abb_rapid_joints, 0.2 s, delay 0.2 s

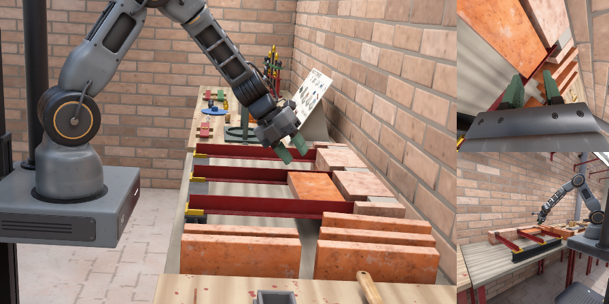R joints -25 24 112 -66 24 16, 555 157 963, 62 -12 -78, 71 -35 61, 37. Torso joints 496. Base. Camera 376 -1087 1298, 1 96 -26, 100 0 6
MoveAbsJ [-25.3,24.4,112.4,-66.4,23.8,16.3], vmax, fine, tool0;
g_MoveTo 36.7;
Set_torso [496.1];
Set_base [0.0,0.0,0.0];

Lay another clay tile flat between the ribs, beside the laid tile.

MoveAbsJ [-18.2,19.2,118.3,-47.2,24.5,7.8], vmax, fine, tool0;
